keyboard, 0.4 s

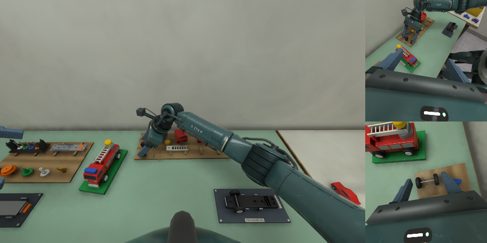R -161 461 400, -61 79 -1, -2 -1 100, 74. L -335 231 175, 73 57 38, 43 6 -90, 110. Base. Head 0 40. Camera 509, 0 64 77, 100 0 0

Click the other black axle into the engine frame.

R> f14
